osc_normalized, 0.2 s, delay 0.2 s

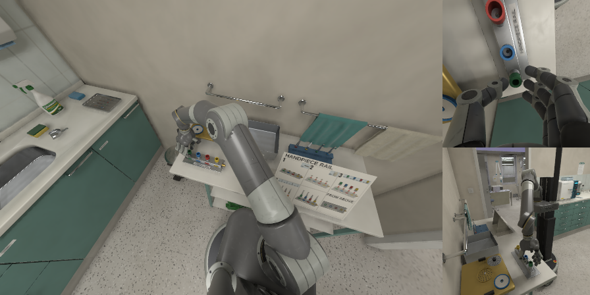R 448 555 101, -9 2 -100, -96 26 9, 29, tips 0 -27 176, 30 25 178, 0 25 178, -30 25 178. Base. Camera 8 181 904, 54 19 -82, 33 -95 0

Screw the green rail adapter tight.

[0.002, 0.001, -0.009, -0.001, 0.001, 0.134, 0.61, 0.000, 0.000, 0.000, 0.000, 0.000, 0.000, 0.000, 0.000, 0.000, 0.000, 0.000, 0.000, 0.000, 0.000, 0.000]
